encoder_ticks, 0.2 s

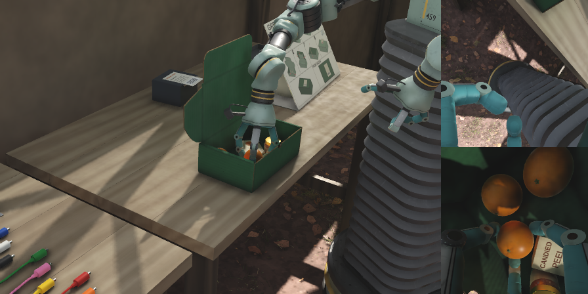R joints 74 8 -95 50 -117 69 -30, 653 -33 815, 19 18 -97, -56 -79 -26, 46, tips 0 -30 146, 27 16 146, -27 16 146. L joints 87 58 -99 131 -116 68 -25, 385 161 951, 7 -40 -91, 16 -90 41, 84, tips 0 112 126, 16 -9 108, -16 -10 108. Torso joints 407. Base. Camera 1333 1066 1539, -41 -78 -48, -89 44 5
2887,2142,966,2617,721,2833,1708,46,0,-30,146,27,16,146,-27,16,146,3033,2708,916,3540,732,2821,1759,84,0,112,126,16,-9,108,-16,-10,108,407,0,0,2048

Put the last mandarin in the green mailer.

2886,2142,966,2616,720,2831,1709,31,0,-21,143,15,9,142,-16,10,142,3033,2707,916,3540,732,2821,1759,84,0,113,127,16,-10,108,-17,-9,108,407,0,0,2048
